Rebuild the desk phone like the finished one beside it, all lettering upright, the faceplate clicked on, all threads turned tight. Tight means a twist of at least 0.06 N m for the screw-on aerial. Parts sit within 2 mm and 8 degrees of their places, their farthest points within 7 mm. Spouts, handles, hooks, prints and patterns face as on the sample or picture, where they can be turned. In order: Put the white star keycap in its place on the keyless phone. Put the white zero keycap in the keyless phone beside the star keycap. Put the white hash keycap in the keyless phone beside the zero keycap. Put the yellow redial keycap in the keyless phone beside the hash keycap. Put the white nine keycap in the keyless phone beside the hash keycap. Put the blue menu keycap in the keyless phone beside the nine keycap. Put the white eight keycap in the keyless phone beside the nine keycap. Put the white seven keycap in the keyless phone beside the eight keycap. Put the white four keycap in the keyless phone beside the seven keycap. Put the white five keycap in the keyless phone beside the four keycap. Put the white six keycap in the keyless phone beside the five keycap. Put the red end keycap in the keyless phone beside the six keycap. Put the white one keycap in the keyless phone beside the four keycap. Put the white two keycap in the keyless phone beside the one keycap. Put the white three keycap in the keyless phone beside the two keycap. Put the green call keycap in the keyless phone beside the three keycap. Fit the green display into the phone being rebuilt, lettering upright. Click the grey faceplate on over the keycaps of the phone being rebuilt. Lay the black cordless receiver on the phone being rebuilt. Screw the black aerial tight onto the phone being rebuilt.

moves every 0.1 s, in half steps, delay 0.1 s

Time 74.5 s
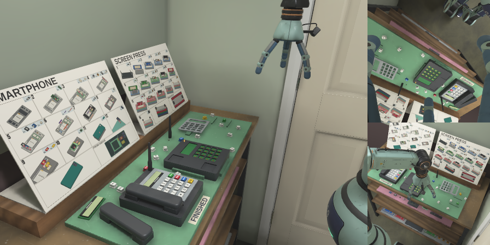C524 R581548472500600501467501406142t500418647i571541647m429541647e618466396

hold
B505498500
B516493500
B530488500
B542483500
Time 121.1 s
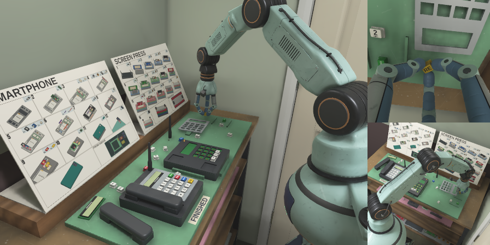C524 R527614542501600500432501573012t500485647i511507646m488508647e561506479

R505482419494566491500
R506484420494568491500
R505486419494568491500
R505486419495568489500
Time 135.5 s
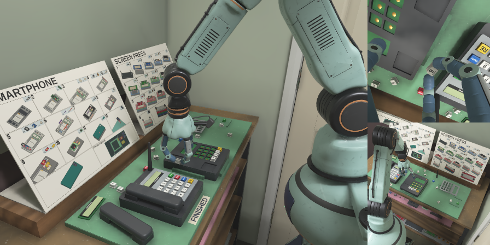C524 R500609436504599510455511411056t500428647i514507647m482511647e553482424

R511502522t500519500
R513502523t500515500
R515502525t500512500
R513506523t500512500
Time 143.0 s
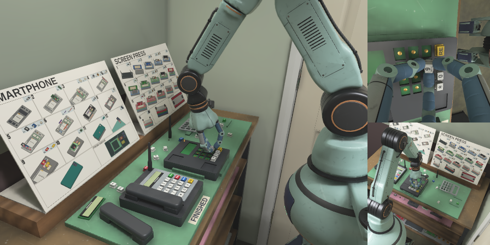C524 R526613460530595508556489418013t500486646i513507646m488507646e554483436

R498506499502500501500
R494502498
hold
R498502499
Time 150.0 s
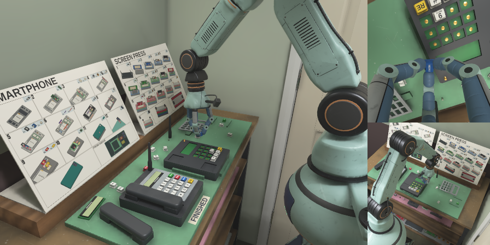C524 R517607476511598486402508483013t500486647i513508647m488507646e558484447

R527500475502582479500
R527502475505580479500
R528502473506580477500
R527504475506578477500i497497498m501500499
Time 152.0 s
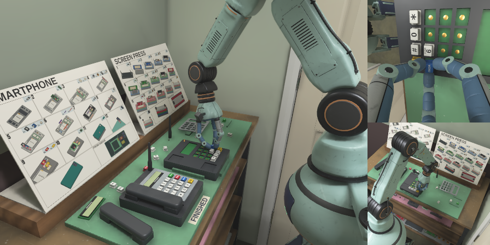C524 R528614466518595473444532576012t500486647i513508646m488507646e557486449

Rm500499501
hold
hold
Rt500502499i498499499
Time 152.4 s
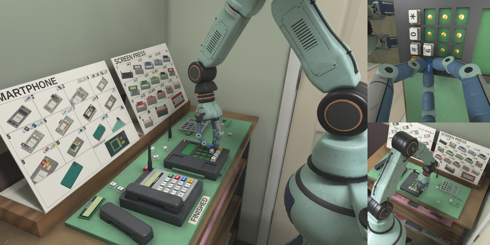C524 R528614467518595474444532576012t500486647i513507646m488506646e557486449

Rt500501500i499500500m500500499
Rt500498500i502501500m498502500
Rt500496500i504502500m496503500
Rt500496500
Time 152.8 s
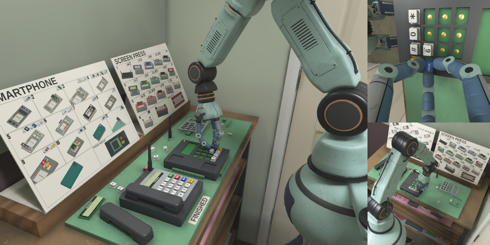C524 R528614467518595474444532576014t500485647i514508646m488506645e557486449

R500500500t500497500i502501500
Rm496502501
Rm496502501
Rm496503501
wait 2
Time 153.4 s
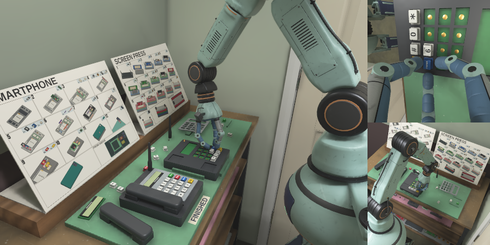C524 R528614467518595474444532576021t500481647i517510646m484508645e557486449

R491486499502500501500
R473472496503498502500
R433478488509494508500t500499500m500500501
R397492481515490513500
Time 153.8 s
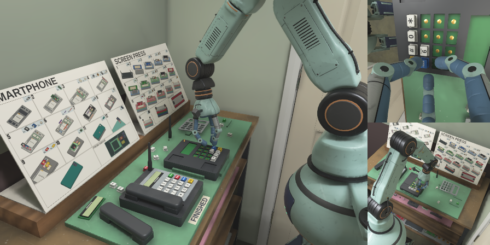C524 R523610466516596476442529576023t500481647i517510646m482510646e557485447

R379500478519488515500
R375502478519488515500
R378502477519488515500
R382504478519490515500
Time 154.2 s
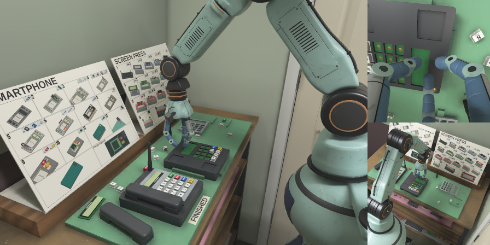C524 R497610462508599490434512574023t500480647i517510646m483510647e550488441

R408504483515492513500
R436502490510494510500
R469500496
hold
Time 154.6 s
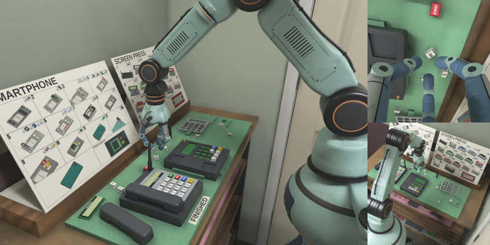C524 R479610459500600500429500570023t500480647i517510646m483510647e542493437

hold
hold
hold
R500514500
R501526498502502501500
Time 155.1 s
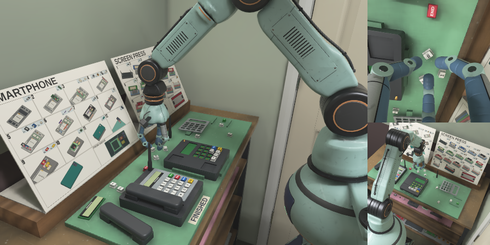C524 R478610459500600500429500570023t500480647i517510646m483510647e542493437

R501536498
R501538498500502500500
R500534500
R499524502
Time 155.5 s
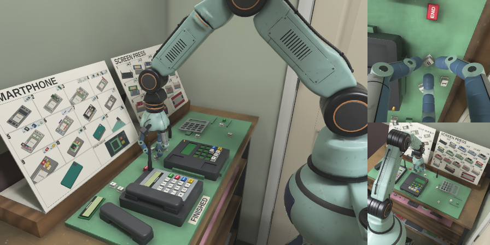C524 R479618458500600501430499571023t500480647i517510646m483510647e539496438

R502512501
hold
R500500500
hold
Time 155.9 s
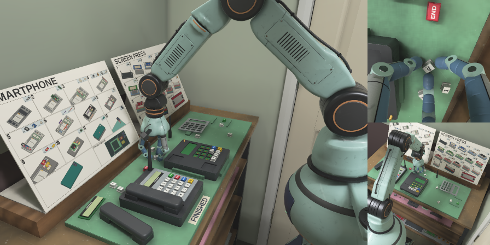C524 R479621458500600501430499572023t500480647i517510646m483510647e537498438

Rt500506500i496498500m504498500
hold
Rt500506500i496498500m505498500
Rt500506500i496498500m505498500
Rt500501500i496497500m501500500
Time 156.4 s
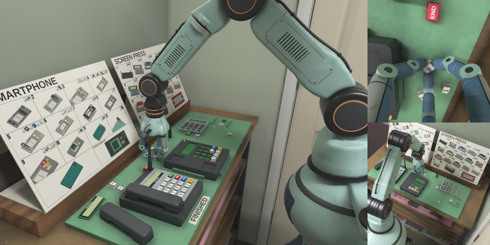C524 R478621458500600501430499572015t500485647i513508647m486508647e537498438

Rt500503498i497498498m503497498
hold
hold
Rm503498498
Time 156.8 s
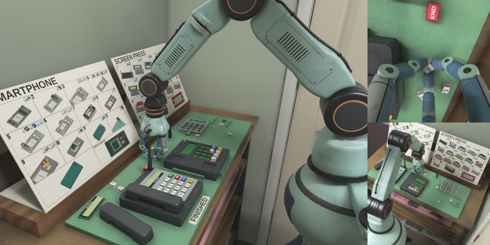C524 R478621458500600501430499572013t500486647i512507646m487508647e537498438

hold
hold
R501480498
R508460498500496500500
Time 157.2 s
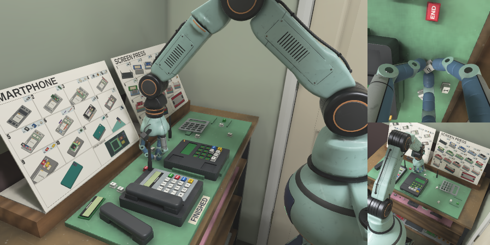C524 R478621458500600501430499572013t500486647i512507646m487508647e537498438

R538452497500478493500
R569454494500458486500
R588462492499448480500
R595470492496444478500
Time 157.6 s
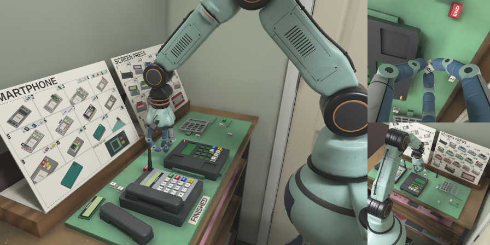C524 R487611458504600502419503559013t500486647i512507646m487508647e544491436

R596480490494442477500
R596490490491442477500
R598500492490444476500
R592506493489448478500
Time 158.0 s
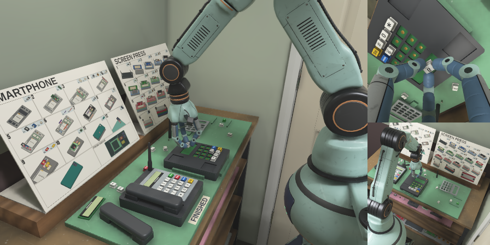C524 R508607456519598503404518520013t500486647i512507646m487508646e553484434

R562518494491464484500
R532528495496480492500
R513522499
hold
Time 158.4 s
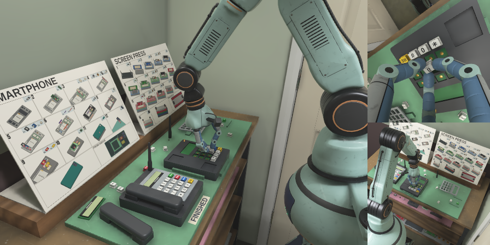C524 R523611455529596504405529491013t500486647i512507646m487508646e554483434

hold
hold
R498502499502514494500
R498506499505526489500
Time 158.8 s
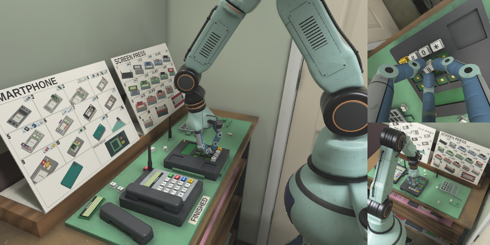C524 R523611455529595504405530490013t500486647i512507646m487508646e554483434

R500508500503518492500
R500508500i499499500
R503508499
R500508500
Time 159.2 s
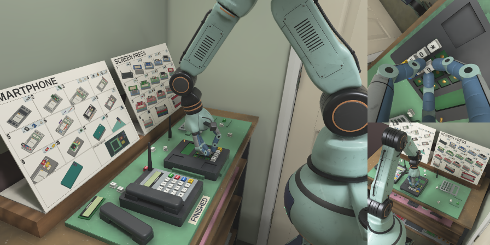C524 R523613454535594502406535503013t500486647i513508646m487508646e550485435

R496504499
R494502498
hold
R498502499
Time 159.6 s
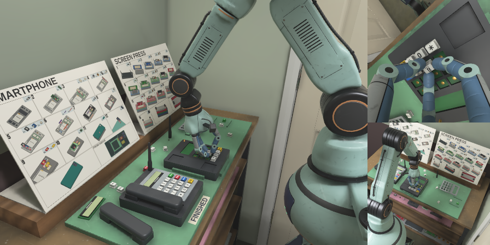C524 R522614454535594502406535502013t500486647i513507646m487508646e549486435

hold
R498502499
hold
hold
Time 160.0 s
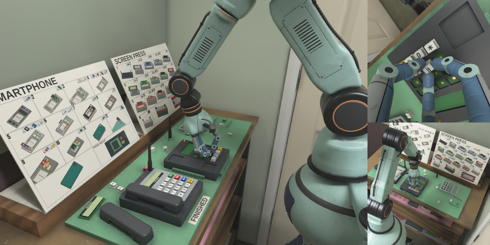C524 R522614454535594502406535502013t500486647i513507646m487507646e549486435

Rt500502500m501499500
Rt500499500i500501500m500499500
Rt500498500i502501500m498501500
Rt500496499i504503500m496502500
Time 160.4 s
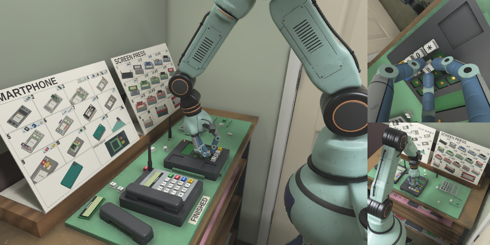C524 R522614454535594502406535502014t500485647i513507646m486507646e549486435

Rt500496500i504503500
Rt500497500m497502500
Ri503502501m500501500
Ri502502501
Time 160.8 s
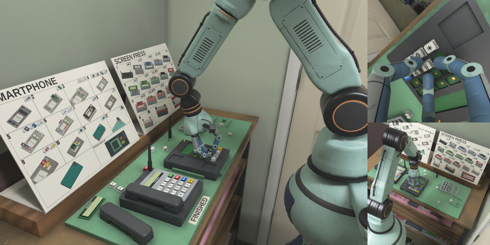C524 R522614454535594502406535502021t500481647i516508646m483509646e549486435

Ri502503501
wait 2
R499486509499498502500
R496472524498494506500i501503501
R494476562495486514500t500499500i500501500
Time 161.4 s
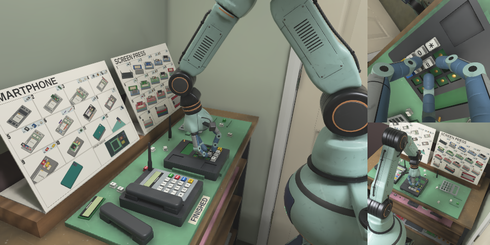C524 R522612455534594502406534501023t500481647i518510647m484510646e550486435

R490492597493476522500i499499500m499500500
R486500616492470526500
R488502617493470524500
R489502616495470525500
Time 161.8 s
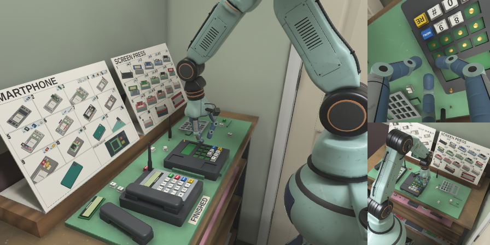C524 R519610477518598501403518482024t500480647i517510647m483510646e555484442

R489502611498470525500
R491502588501476520500
R492502558500484514500
R495500528502492508500
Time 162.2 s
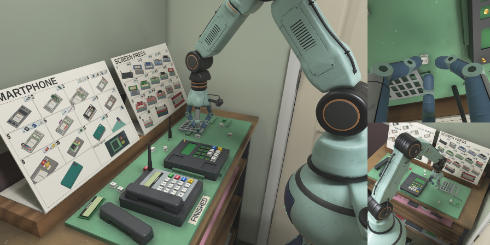C524 R517610498502600501407502463024t500480647i517510647m483510646e558487453

hold
hold
R500500500500500500500
hold
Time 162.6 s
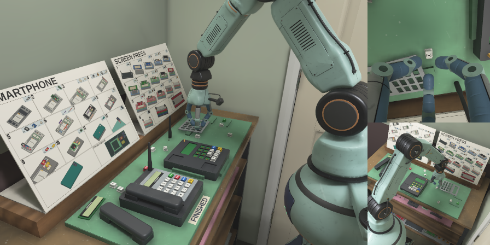C524 R516610500500600501408500461024t500480647i517510647m483510646e559487454

hold
R501514498
R501528498
R500536500
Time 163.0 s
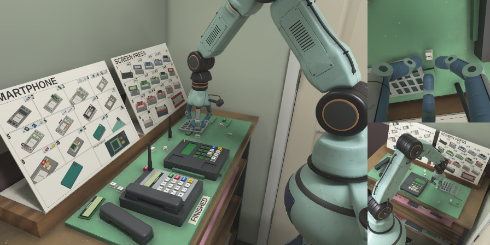C524 R516612500500600501408500461024t500480647i517510647m483510646e558488455

R501538498
R501534498
R501526498
R500512500
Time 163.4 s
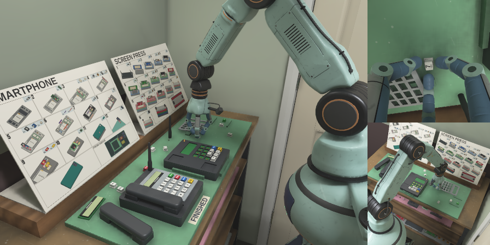C524 R516620500500600501408500461024t500480647i517510647m483510646e555492458

R500504500
hold
hold
Rt500506500i495497500m504498501
hold
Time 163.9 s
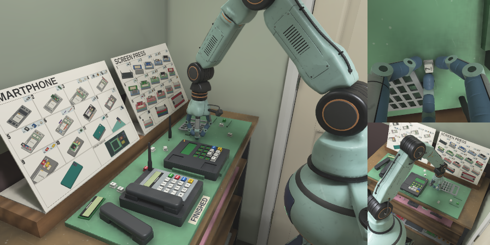C524 R516621500500600501408500461024t500480647i517510647m483510646e555493458

Rt500506500i495497500m504498500
Rt500506500i495497500m506497500
Rt500501499i499499499m506497499
Rt500503498i497498498m503498498
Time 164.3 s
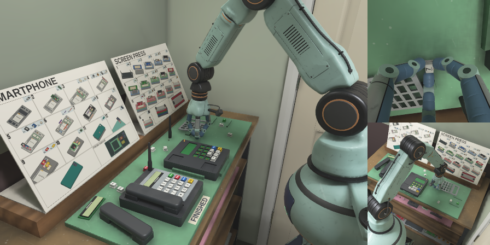C524 R516621500500600501408500461014t500486648i513508648m487508648e555493458

Rt500504497i495497497m503498497
Rm501500499
Rt500503499i496497498
Ri497496498
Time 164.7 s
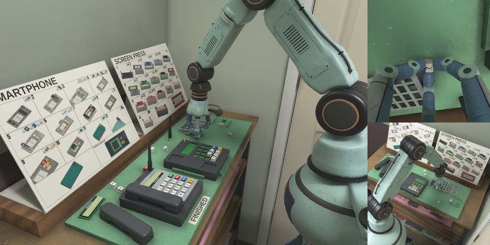C524 R516621500500600501408500461012t500486646i512508647m488507646e555493458

hold
R500496500
R500484500
R501470496500496500500
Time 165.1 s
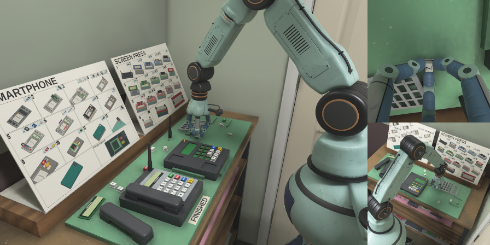C524 R516620500500600501408500461012t500486647i512508647m488507647e555492458

R501462477501478496500
R503460456500456490500
R503468442498440489500
R502476436496434488500
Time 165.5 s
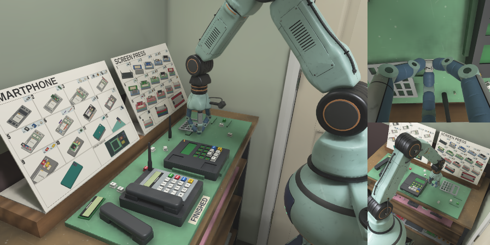C524 R517612493504600501419504441012t500486647i512508647m488507647e557487453

R503480435496432488500
R505484436493432488500
R505486436492434487500
R505490433490434486500
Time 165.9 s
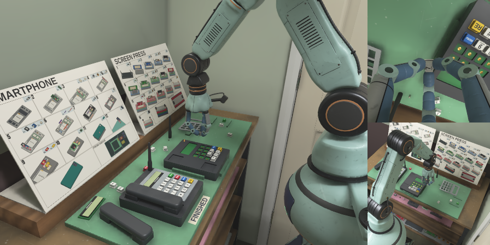C524 R518608479512599502460507409012t500486647i512508647m488507647e558483444

R505494433490432486500
R503496435487434487500
R503498435485434487500
R505502433485434487500
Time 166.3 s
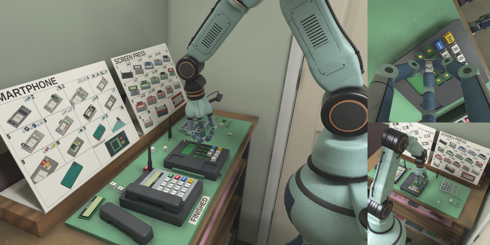C524 R519607464521598503511501401012t500486647i512508647m488507647e558481437

R505506436483436486500
R503508442483440486500
R503518461488462492500
R501526481494484498500
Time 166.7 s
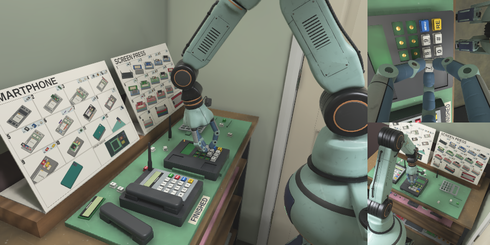C524 R520608451530595504554487417012t500486647i512508647m488507647e555482432

R501518496
R500506500498500499500
hold
R500500500500500500500
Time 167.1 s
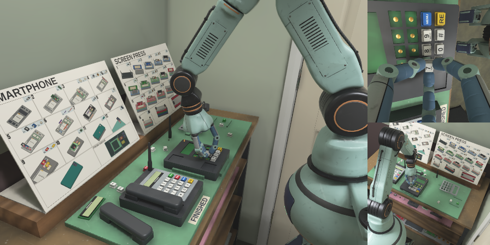C524 R521611449530595504557485419012t500486647i512508647m488507647e552483432

R500502500
R501508498505500496500
R501512498510502492500
R498512499509502494500
R498510499
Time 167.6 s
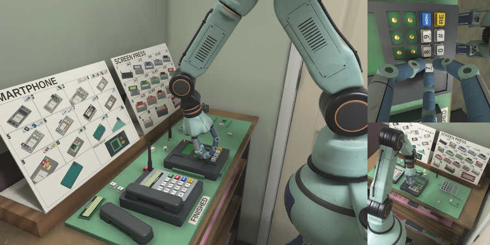C524 R521613449533594507556486418012t500486647i512508647m488507647e550485431

R497506498
R494502498
R496502499
R496504499m498499500
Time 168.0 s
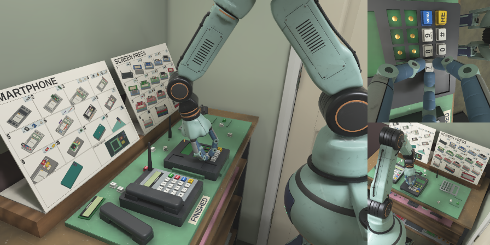C524 R520614449534594509556487418012t500486647i513507647m490507646e548486431

hold
R500502500
hold
hold
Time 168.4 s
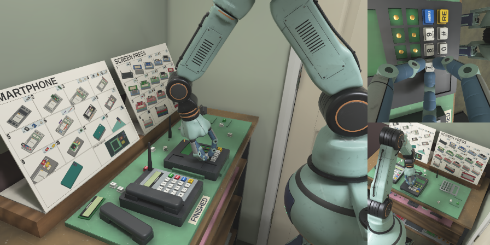C524 R520614449534594509556487418012t500486647i514507647m490507645e548486431

Ri496498498m498499501
Rt500501499i499499499m499500500
Rt500499500i501500500m499501500
Rt500497500i503501500m497502500
Rt500495500i504502500m495503501
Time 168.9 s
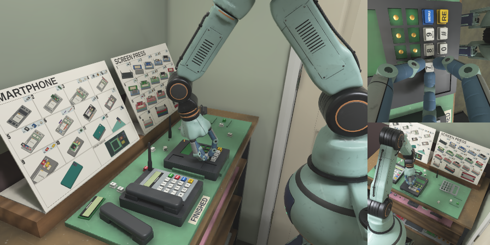C524 R520614449534594509556487418013t500485647i514507647m490507645e548486431

hold
Rt500496500m495502501
Rt500497501m495502501
Rt500497501
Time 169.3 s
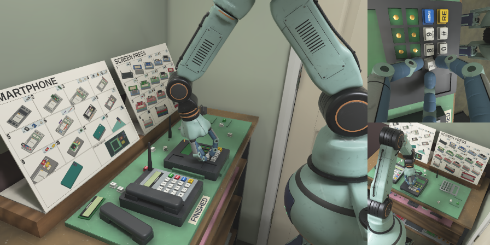C524 R520614449534594509556487418019t500482646i518509647m488509644e548486431

Rt500497501m495502502
hold
Rt500497501
Rt500497501m495501502
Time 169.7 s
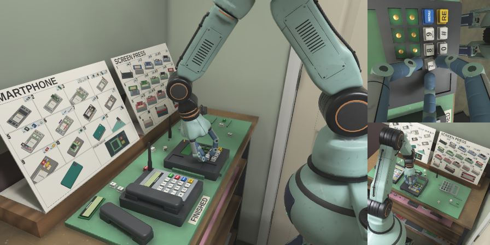C524 R520614449534594509556487418021t500481646i518509647m487510644e548486431

hold
Rt500496501
Rm495502502
hold
